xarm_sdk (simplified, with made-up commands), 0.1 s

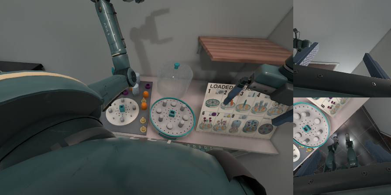R 403 -103 357, 0 0 -100, 0 -100 0, 110. L 459 286 654, 34 -88 34, 1 36 93, 110. Base. Head 36 49. Camera 92 47 597, 53 39 -75, 59 -80 0
right.set_servo_cartesian([403.4, -102.8, 357.4, -179.9, 0.0, 0.0])
right.set_gripper_position(850)
left.set_servo_cartesian([458.8, 286.5, 653.5, 70.1, 7.7, 18.1])
left.set_gripper_position(850)
base.move(0.0, 0.0, 0.0)
head.move(36.4, 48.7)

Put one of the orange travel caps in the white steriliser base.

right.set_servo_cartesian([403.4, -102.8, 357.1, -179.9, 0.0, 0.0])
left.set_servo_cartesian([466.0, 255.6, 636.7, 85.8, 1.6, 24.4])
